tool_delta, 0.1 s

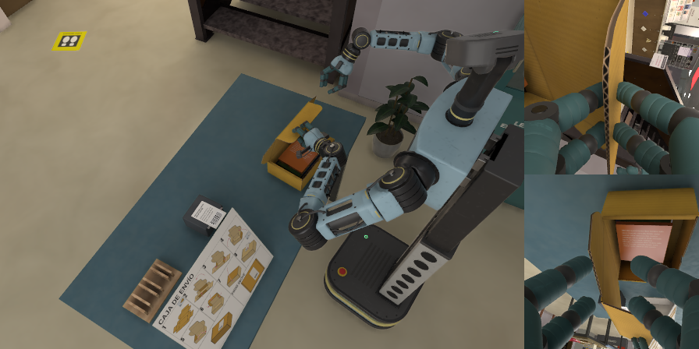R 229 1074 1105, -48 83 -28, 70 18 -69, 28, tips 19 -22 131, 19 22 131, -19 22 131, -19 -21 131. L 101 1085 890, -48 37 79, -32 -92 24, 0, tips 18 9 131, 19 -5 130, -19 -7 131, -19 7 130. Base. Camera 2121, -3 84 54, 100 4 0

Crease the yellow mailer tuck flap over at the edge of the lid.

R500499500500500500501t500500499i500500500m500500500r500500500 L504483509478500507500t500491497i500511494m500514493r500491496 B500500500
